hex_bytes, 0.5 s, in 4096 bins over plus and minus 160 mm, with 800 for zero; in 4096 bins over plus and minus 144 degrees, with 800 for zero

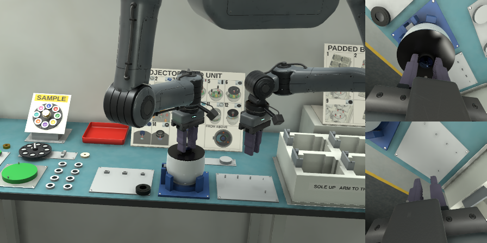R 239 622 1238, 0 100 0, 70 0 72, 19. L 41 638 1275, 0 100 0, 74 0 67, 32. Base. Camera 780, 2 40 92, 100 -4 0

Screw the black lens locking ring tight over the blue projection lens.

800800800800800800CCF87B6856B77FF8007CC53E800800800
